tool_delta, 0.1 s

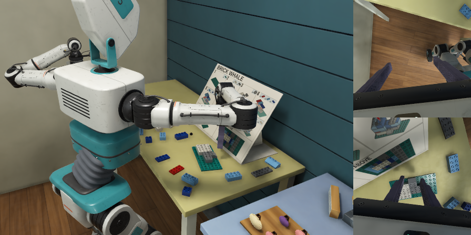R 210 706 1140, 0 100 0, -17 0 -99, 48. L -496 596 1437, 0 100 0, 76 0 -65, 128. Base. Camera 1569, 1 45 89, 100 -1 0

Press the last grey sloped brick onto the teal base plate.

R500500500 L500500500 B500500504
